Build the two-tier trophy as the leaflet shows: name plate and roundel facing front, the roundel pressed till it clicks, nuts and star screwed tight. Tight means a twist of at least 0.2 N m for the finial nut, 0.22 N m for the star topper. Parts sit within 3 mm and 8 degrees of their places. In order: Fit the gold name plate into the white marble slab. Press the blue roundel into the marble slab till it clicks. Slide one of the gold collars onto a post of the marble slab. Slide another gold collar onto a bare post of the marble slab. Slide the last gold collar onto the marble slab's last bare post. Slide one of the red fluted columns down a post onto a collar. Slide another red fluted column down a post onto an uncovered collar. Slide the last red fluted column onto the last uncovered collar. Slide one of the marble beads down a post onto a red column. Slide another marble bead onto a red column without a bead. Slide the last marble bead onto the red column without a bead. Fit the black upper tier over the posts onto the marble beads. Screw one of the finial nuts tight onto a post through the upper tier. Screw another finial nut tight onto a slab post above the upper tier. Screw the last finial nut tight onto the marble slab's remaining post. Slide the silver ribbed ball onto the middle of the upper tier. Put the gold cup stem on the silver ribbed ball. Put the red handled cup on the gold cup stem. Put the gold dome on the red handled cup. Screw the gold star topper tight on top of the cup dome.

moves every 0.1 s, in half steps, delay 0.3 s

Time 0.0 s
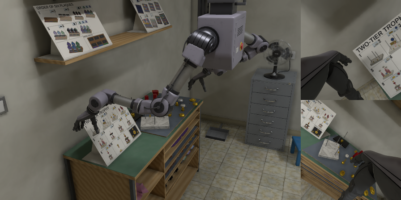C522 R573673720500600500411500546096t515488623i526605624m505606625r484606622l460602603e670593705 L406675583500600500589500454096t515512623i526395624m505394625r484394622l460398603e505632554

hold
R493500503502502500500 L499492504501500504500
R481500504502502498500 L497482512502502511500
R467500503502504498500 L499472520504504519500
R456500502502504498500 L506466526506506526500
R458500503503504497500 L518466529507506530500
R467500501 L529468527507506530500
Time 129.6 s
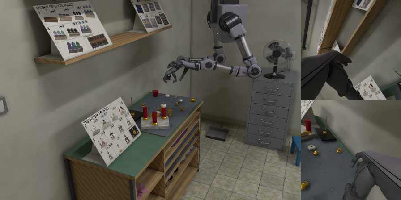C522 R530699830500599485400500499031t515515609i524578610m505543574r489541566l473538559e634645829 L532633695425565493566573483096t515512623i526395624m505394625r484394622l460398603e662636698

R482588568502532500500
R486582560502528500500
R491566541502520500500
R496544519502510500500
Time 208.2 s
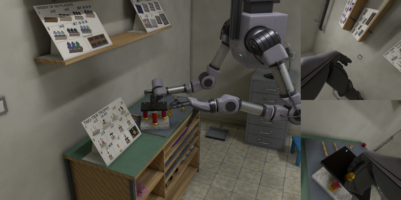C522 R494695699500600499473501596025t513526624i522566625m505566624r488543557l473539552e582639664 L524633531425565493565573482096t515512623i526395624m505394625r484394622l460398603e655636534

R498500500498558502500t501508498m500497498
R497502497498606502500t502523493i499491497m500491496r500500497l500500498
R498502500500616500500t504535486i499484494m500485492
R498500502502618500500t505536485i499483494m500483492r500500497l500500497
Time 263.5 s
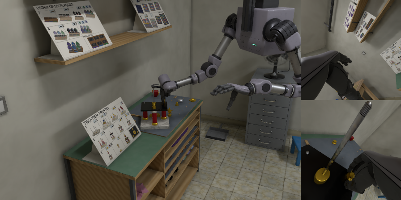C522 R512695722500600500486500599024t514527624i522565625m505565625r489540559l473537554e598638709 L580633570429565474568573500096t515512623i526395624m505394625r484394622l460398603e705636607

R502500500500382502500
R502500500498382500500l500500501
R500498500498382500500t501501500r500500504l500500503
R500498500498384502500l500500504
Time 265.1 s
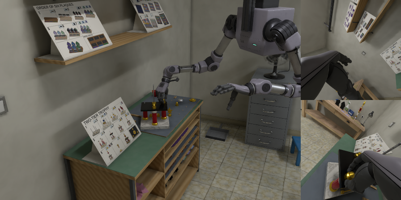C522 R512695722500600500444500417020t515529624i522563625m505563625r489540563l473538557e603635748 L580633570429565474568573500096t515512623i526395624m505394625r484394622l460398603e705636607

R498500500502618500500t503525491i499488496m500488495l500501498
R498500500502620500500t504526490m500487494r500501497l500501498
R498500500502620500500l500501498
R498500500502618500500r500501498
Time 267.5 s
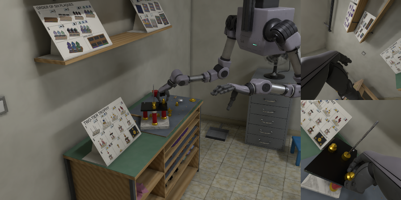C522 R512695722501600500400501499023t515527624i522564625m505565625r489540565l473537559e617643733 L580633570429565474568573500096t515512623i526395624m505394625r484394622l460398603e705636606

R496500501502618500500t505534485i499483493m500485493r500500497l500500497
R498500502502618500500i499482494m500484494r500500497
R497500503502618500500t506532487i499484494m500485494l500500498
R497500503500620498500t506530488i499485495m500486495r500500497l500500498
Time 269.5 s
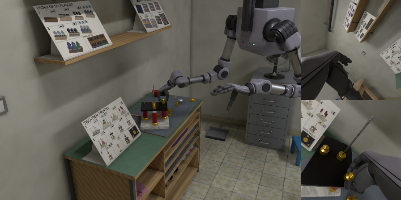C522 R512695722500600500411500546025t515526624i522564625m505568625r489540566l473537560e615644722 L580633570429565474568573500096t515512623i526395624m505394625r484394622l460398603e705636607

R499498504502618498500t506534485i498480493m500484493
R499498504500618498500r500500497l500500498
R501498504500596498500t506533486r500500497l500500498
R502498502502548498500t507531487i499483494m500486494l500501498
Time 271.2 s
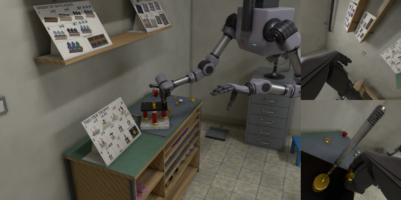C522 R511695722500600499506501600023t514527624i522564625m505565625r488541557l473539552e593635708 L580633570429565474568573500096t515512623i526395624m505394625r484394622l460398603e705636607

R502500498500382502500t501499500i500498500m500497500r500499509l500499507
R500500498500384502500i500496500
R500500500500434502500
R500500500498522502500t500506499
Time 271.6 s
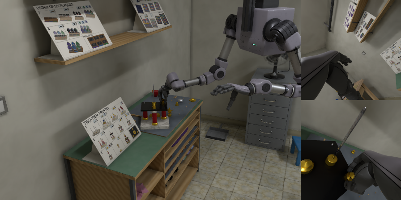C522 R512695722501600499437501578026t514526624i522566625m505567625r488541557l473539552e608642715 L580633570429565474568573500096t515512623i526395624m505394625r484394622l460398603e705636607

R499502496498588502500t501520495i499491497m500493497r500501498l500500499
R498500498500616502500t503532488i499485494m500487494r500500497l500500497
R498500502502618500500t505535485i499482493m500483492
R498500502500620500500r500500497l500500498
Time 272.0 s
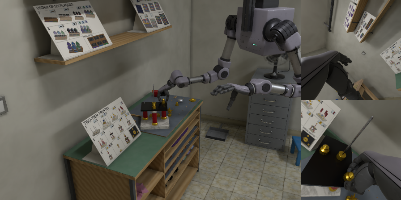C522 R512695722501600500411501546023t515526624i522564625m505564625r489540566l473538559e614644722 L580633570429565474568573500096t515512623i526395624m505394625r484394622l460398603e705636607

R500500502500618498500t507535485i498482493m500481492r500500497l500500498
R502500502500618498500t508534485l500500498
R502498502502594498500t509532486i499483494m500482492r500500497l500500498
R502498500502548498500t510530488i499485495m500483493l500501498
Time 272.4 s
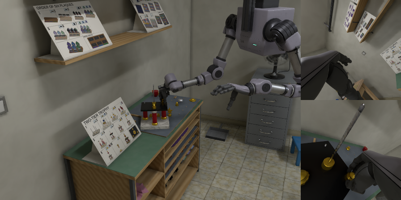C522 R511695722499600499483501599019t512530623i522562625m505564624r489540562l473538556e594636708 L580633570429565473568574500096t515512623i526395624m505394625r484394622l460398603e705636607

R502498500t510528489i499487495m500485493r500501497l500501498
Rt510526490i499488495l500501498
Rt510525491i499488496m500486494r500501498
Rt505513496i499494498m500493497r500500499
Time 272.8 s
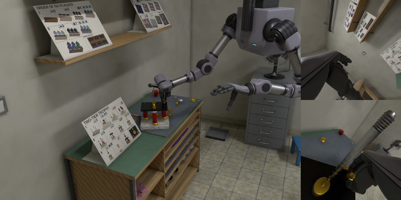C522 R511695723499600500535500594019t511529623i522562625m505564625r489540559l473538554e582628705 L580633570429565474568574500096t515512623i526395624m505394625r484394622l460398603e705636607

Rt499500500i500499500m500500501r500499501l500500501
R500500500498476500500t499500500i500501500m500501500
R500500498498432500500t499500500
R500502498500398500500t500500499i500501500m500501500
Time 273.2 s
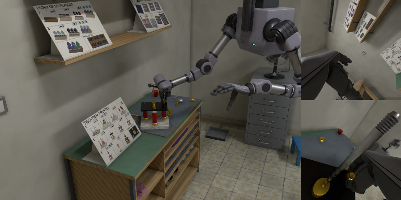C522 R511695722499600500535500594019t512529624i522563625m505564625r488541557l473539552e582628705 L580633570429565474568574500096t515512623i526395624m505394625r484394622l460398603e705636607

R502502498500386500500m500501500
R500500498500382502500t505514497i499494498m500494498r500500507l500499506
R500500498500382502500t506528491i499486495m500487494r500500504l500499504
R500500500502432502500t507538484i498481493m500481491r500501501l500501500
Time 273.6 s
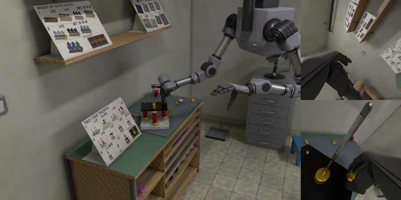C522 R511695722500600499496501600023t511527624i522565625m505565625r489540558l473539553e593635707 L580633570429565474568573500096t515512623i526395624m505394625r484394622l460398603e705636607

R500498502500520502500t503536484m500483492r500500497l500500498
R496500501500588502500i498481493r500500497l500500498
R498500502500614500500t501535484r500501497l500501498
R501500504502618500500t506534485i499484494m500484493r500501497l500501498
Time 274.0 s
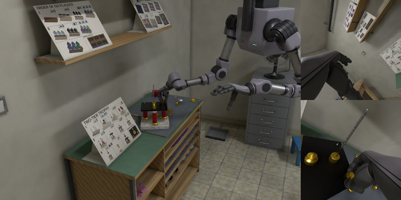C522 R512695722501600500431501572019t517530623i522564625m505563624r489540562l473538556e610642716 L580633570429566474568573500096t515512623i526395624m505394625r484394622l460398603e705636607

R503500505500616498500t511531488i499487495l500501498
R505498503500592498500t514528490i499490497m500485494r500501498l500501498
R508498502500548498500t514526491i499492497m500486494
R506498499500516498500t515524493i499493498m500487495r500501499
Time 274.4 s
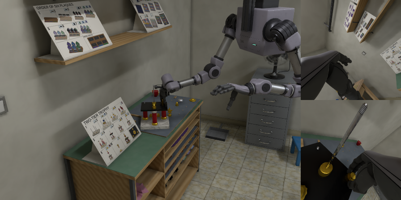C522 R511695722499600499495501600017t505531623i522560624m505565625r488541558l472539553e594635707 L580633570429565473568574500096t515512623i526395624m505394625r484394622l460398603e705636607

Rt515522493m500488495l500500499
Rt514521494i499493498m500490496r500501500
Rt513520494i499494498
Rt505510498i500497499m500495498
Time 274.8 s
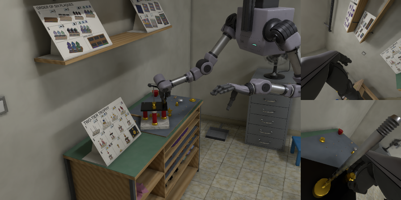C522 R511695723499600500535500594018t506530623i522561625m505565625r488542556l472540551e582627705 L580633570429565474568574500096t515512623i526395624m505394625r484394622l460398603e705636607

Rt497500500i500499500m500499500r500499500
Ri500500499m500501500
Rt497500499i500500499
Ri500501500m500501500
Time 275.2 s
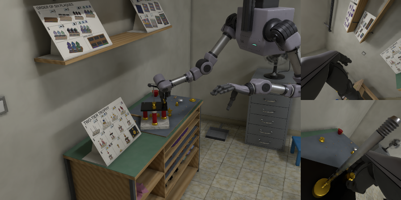C522 R511694723499600500536500593020t510529624i522562625m505565625r488543556l472540551e582627705 L580633570429565474568574500096t515512623i526395624m505394625r484394622l460398603e705636607

Rt499500499m500502500
Rt499497500i500503501m500503500
Ri500503500m500502500
R500502500500474500500t500498500m500500499
R498502500500430500500t504499501m500499500r500499504l500499504
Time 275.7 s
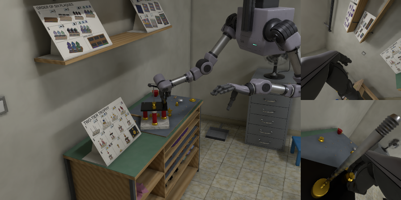C522 R512695723500600500536500593023t507527623i522564625m505566625r488542556l472540551e582627705 L580633570429565474568573500096t515512623i526395624m505394625r484394622l460398603e705636607

R502502498500396500500t506500501r500498506l501498505
R502500498500384500500t507501501r500498508l501498506
R500500498500380502500l500499505
R500500498500380502500t503501500m500501500r500500504
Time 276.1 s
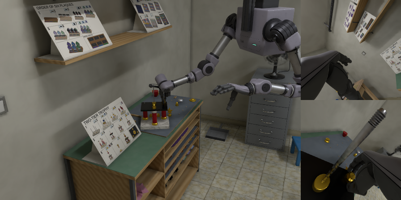C522 R511695722500600499506500600028t508524624i522567625m505567625r488541558l472539553e593635707 L580633570429565474568573500096t515512623i526395624m505394625r484394622l460398603e705636607

R502498498500410502500l500500502
R500498500500462502500i500501500
R496498499500496502500
hold
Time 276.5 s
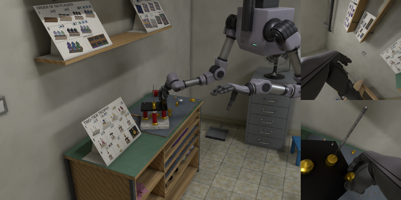C522 R512695722501600499437501578027t514525624i522567625m505567625r489540565l473538558e608642714 L580633570429565474568573500096t515512623i526395624m505394625r484394622l460398603e705636607

hold
hold
Rt500504500i500497500m500496500
Rt500505500i499494500m500495500
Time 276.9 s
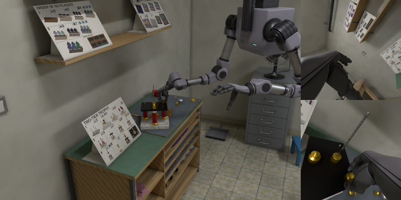C522 R511695722500600500426500567028t515525624i522568625m505568625r489540566l473538559e611643717 L580633570429565474568573500096t515512623i526395624m505394625r484394622l460398603e705636607

Rt500505500i499493500m500495500
Rt501500500m500495500
Rt501508498m500496498
Rt502523492i499491496m500490495r500500498l500500498
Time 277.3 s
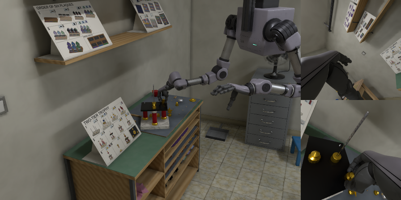C522 R512695722500600500426500567023t514527625i522564625m505565626r489540566l473538559e611643717 L580633570429565474568573500096t515512623i526395624m505394625r484394622l460398603e705636607

Rt504537485i499485494m500485492r500500497
Rt505539482i499482493m500482492l500500497
R500500500500510500500m500482491r500500497
R500500502500528500500r500500497l500500498
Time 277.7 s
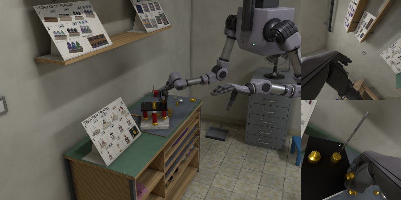C522 R512695722500600499426500567019t515529624i522563625m505563625r489540565l473538558e611643717 L580633570429565474568573500096t515512623i526395624m505394625r484394622l460398603e705636607

R500500502500544500500l500500498
R500500502500550500500m500481491r500500497l500500498
R502500502500540500500
Rt511536484i499485494r500501497l500501498
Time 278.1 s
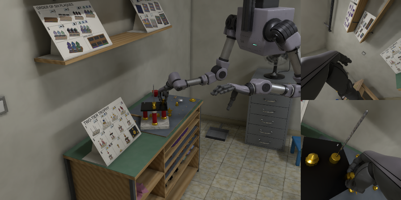C522 R511695722500600499439501579018t511530624i522561625m505564625r489540560l473538555e608642714 L580633569429565474568574500096t515512623i526395624m505394625r484394622l460398603e705636607

Rt513535485m500481492l500501498
Rt513534486i499486495
Rt513533486i499487495m500482492r500501499l500501499
R503500503500508498500t512532487l500501499
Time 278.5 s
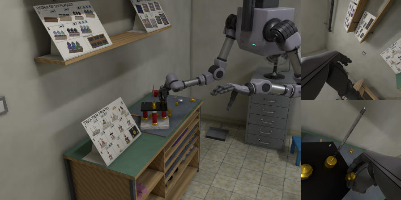C522 R511695722499600499453500588018t508530624i522561625m505565625r488541558l473538553e605640712 L580633570429565474568574500096t515512623i526395624m505394625r484394622l460398603e705636607

R503500505500522498500t512532487m500483492r500501499
R503500503500524498500r500501499l500501499
R503500503500516500500
Rm500482492
Rt512533486
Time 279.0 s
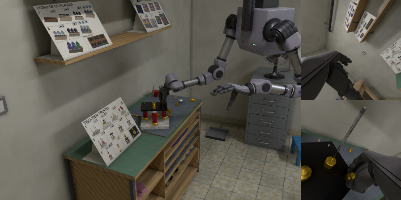C522 R511695722500600499461501592018t511530624i522561625m505565625r488542556l472540551e602639710 L580633569429565474568574500096t515512623i526395624m505394625r484394622l460398603e705636607

hold
Rt507517495i499494498m500490496
Rt499500500i500499500m500499500
Rt500499500i500501500m500501500
R505500503
Rt501500500i500501500m500501500
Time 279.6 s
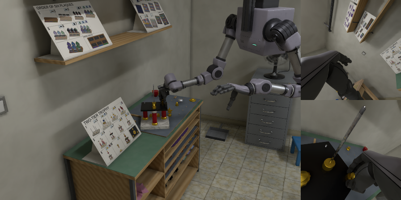C522 R511695722499600499464501593018t511530624i522560625m505565625r488543556l472540551e602639710 L580633570429565474568574500096t515512623i526395624m505394625r484394622l460398603e705636607

Ri500501500m500501500
Rt500496500i500504500m500505500r500500501
Rt502494500i501508500m500506500r500498505l500499504
Rt503495500i501508500m500504500r500497506l501497505
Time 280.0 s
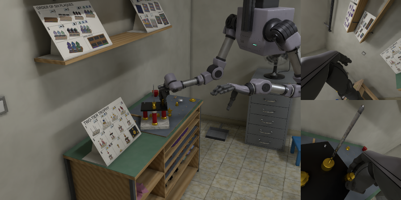C522 R511695722499600499465501594023t511527624i522563625m505566626r488543556l472540551e602639710 L580633570429565474568574500096t515512623i526395624m505394625r484394622l460398603e705636607

Rt503499500i500504500m500501500r500498507l501498506
Rm500499500r500499505l500499505
Rt501502500i500499500r500500504
Rl500500502
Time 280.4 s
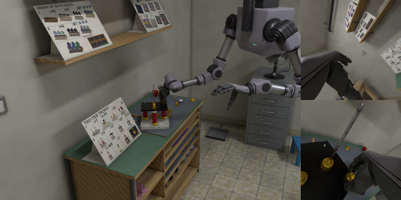C522 R512695722500600499465501594034t513522625i523570625m505572626r489541560l473539554e602639710 L580633570429565474568573500096t515512623i526395624m505394625r484394622l460398603e705636607

hold
hold
R500480500
R500458500t500498500i500502500m500501500
R500430502m500502500
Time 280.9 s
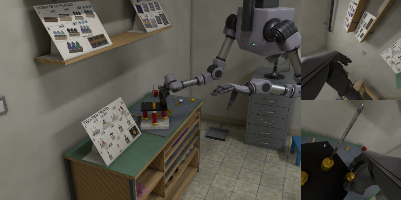C522 R512695722499600499465501594033t515523625i523571625m505571626r489540565l473538559e602639710 L580633570429565474568573500096t515512623i526395624m505394625r484394622l460398603e705636607

R504418509
R519438543
R535474580500498498500
R544502603
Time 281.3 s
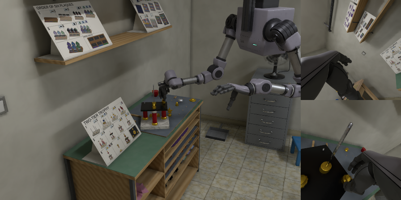C522 R512687722499600499465501594035t515522625i523572625m505571626r489540566l473538559e602639711 L580633570429565474568574500096t515512623i526395624m505394625r484394622l460398603e705636607

R542514602
R541530598
R542544594
R539556589500498500500
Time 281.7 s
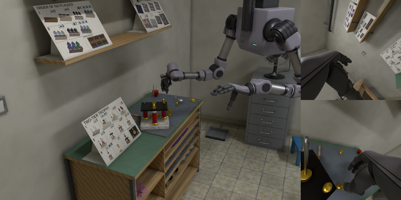C522 R517679736500600499464501593036t515521625i523572625m505573626r489540566l473538559e607642723 L580633570429565474568573500096t515512623i526395624m505394625r484394622l460398603e705636606

R536560584
R538566585
R536564582
R538566585
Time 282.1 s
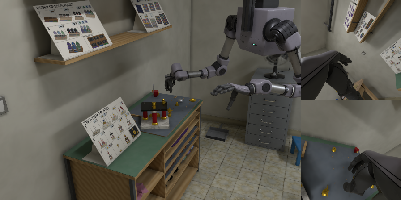C522 R525687755500600499463501593036t515521625i523572625m505573626r489540566l473538559e617641741 L580633570429565474568573500096t515512623i526395624m505394625r484394622l460398603e705636606

R536564584502498500500
R536564582
R535564580
R535562580
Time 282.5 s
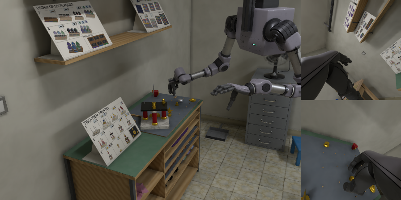C522 R533701773500600499463501593036t515521625i523572625m505573626r489540566l473538559e623638754 L580633570429565474568573500096t515512623i526395624m505394625r484394622l460398603e705636606

R531556571
R520546546
R510538521
R501522504
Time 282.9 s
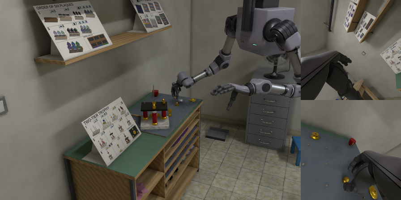C522 R540714790500600500462501593036t515521625i523572625m505573626r489540566l473538559e625635761 L580633570429565474568573500096t515512623i526395624m505394625r484394622l460398603e705636607

hold
hold
hold
R502516500
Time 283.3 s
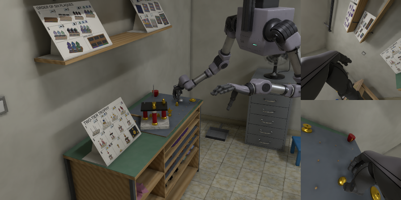C522 R542722796500600500462500593036t515521625i523572625m505573626r489540566l473538559e623635760 L580633570429565474568574500096t515512623i526395624m505394625r484394622l460398603e705636607

R502532500
R500544500
R500546500
R500538500
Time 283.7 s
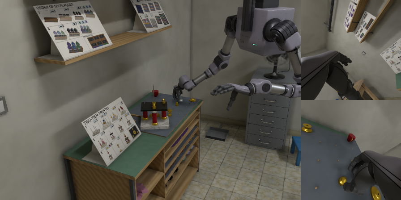C522 R543724796500600500462500593036t515521625i523572625m505573626r489540566l473538559e622636758 L580633570429565474568573500096t515512623i526395624m505394625r484394622l460398603e705636607

R500526500
R500512500
R500504498
hold
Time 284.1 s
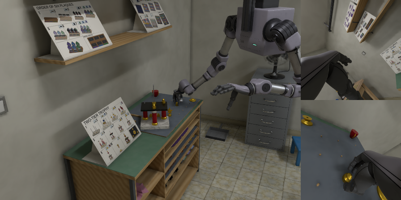C522 R543732796500600500462500593036t515521625i523572625m505573626r489540566l473538559e617637753 L580633570429565474568573500096t515512623i526395624m505394625r484394622l460398603e705636607

Rt500503500i500499500m500498500
Rt500506500i500496500m500494500
hold
Rt500505500i500496500m500494500
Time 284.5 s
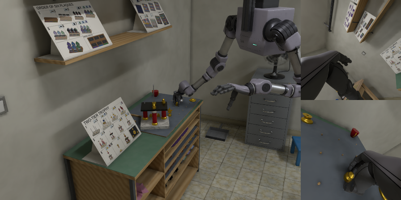C522 R543734796500600500462500593036t515521625i523572625m505573626r489540566l473538559e615637752 L580633570429565474568574500096t515512623i526395624m505394625r484394622l460398603e705636607

Rt500505500i500496500m500494500
Rt500505500i500496500m500494500
Rt500500499i500496500m500497499
Rt500499499i500498500m500500499
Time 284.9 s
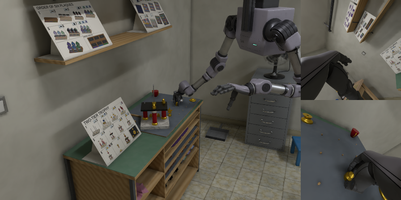C522 R543734796500600500462500593026t515527625i522569625m505567626r489540566l473538559e615637752 L580633570429565474568573500096t515512623i526395624m505394625r484394622l460398603e705636607

Rt501513497i500496499m500494497r500500499
Rt502525493i499492498m500489496r500500497l500500498
R500496500t503528491i499490497m500487495
R500480502t502521493i499491497m500489496r500500497l500500497
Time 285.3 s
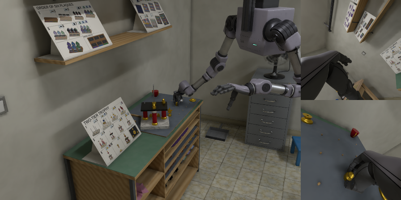C522 R543734796500600500462500593023t515526624i522565625m505563626r489540566l473538559e615637752 L580633570429565474568573500096t515512623i526395624m505394625r484394622l460398603e705636607

R498464500500498500500r500500497
R490460490500488500500t502521493i499490497m500488495l500500498
R482464473500480500500t502520493m500489495r500500497l500500498
R470474460500470500500r500501497l500500498
